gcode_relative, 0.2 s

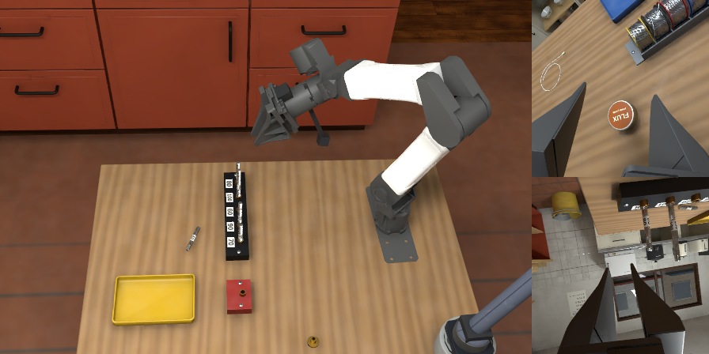R 326 -465 107, 87 11 -47, -14 99 -3, 24. L 286 300 111, 82 -11 -57, -49 -64 -59, 75. Camera 461 502 1129, -10 -64 -76, -99 11 4

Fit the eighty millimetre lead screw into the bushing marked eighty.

T1 G91 G1 X-4.0 Y-7.1 Z7.8 A0.2 B-0.4 C-3.3 S23.7
